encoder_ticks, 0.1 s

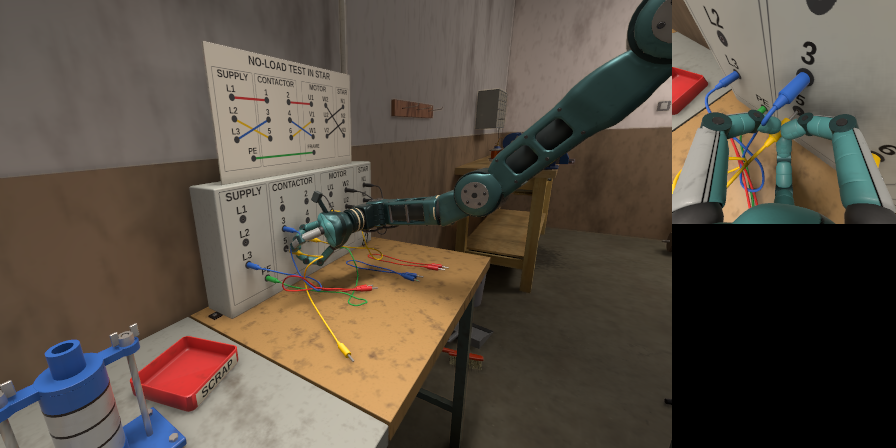R joints 6 37 43 89 -76 31, 706 129 109, 71 53 -45, 33 -83 -45, 5, tips 0 -13 137, 5 3 132, -13 7 137. Torso joints 634. Base. Camera 194 667 381, 55 -79 -27, -82 -57 -4
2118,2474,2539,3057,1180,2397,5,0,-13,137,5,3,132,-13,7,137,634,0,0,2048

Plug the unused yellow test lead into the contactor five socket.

2119,2467,2555,3054,1179,2406,0,0,-7,133,3,2,132,-5,3,132,634,0,0,2048
